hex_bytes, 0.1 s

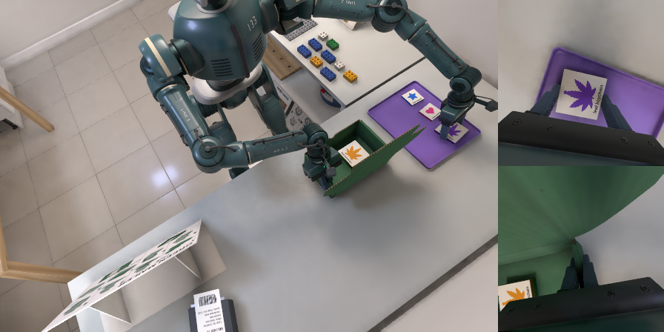R 128 913 358, 22 90 -37, -86 0 -51, 9. L 575 945 557, 19 96 -20, -77 2 -64, 75. Base. Camera 1765, -13 89 44, 99 14 0

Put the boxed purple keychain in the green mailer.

800800800800800800F5E81D8167247FA7E2801687800800800
